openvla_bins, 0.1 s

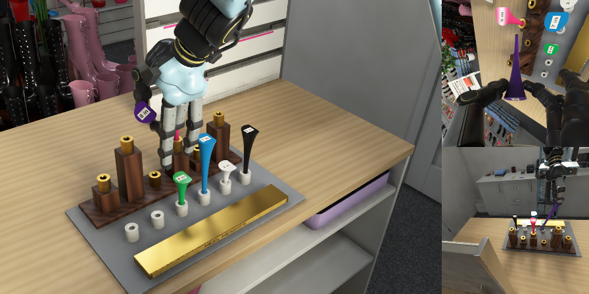R -135 -65 887, -46 49 74, 56 81 -19, 25, tips 0 -25 175, 30 95 176, 0 24 178, -30 102 174. Camera 736, 3 -82 -57

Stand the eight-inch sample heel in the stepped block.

129 122 130 117 126 135 18 128 128 128 128 128 128 128 128 128 128 128 128
